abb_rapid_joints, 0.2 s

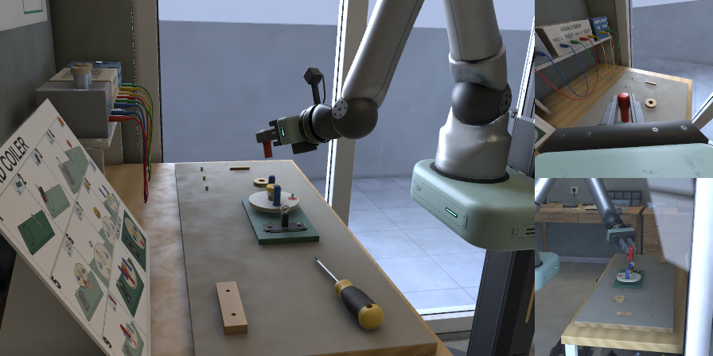R joints -30 28 -4 130 -85 68 -25, 492 -10 172, 48 -80 -35, -86 -51 0, 19. Torso joints 457. Base. Camera 705 972 429, -20 -92 -32, -98 20 3
MoveAbsJ [-29.9,27.5,-4.2,129.5,-85.1,67.6,-24.6], vmax, fine, tool0;
g_MoveTo 19.3;
Set_torso [457.2];
Set_base [0.0,0.0,0.0];

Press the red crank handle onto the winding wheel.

MoveAbsJ [-34.9,31.3,-4.1,131.1,-84.8,77.0,-17.9], vmax, fine, tool0;
g_MoveTo 0.5;
Set_base [0.0,0.2,0.0];
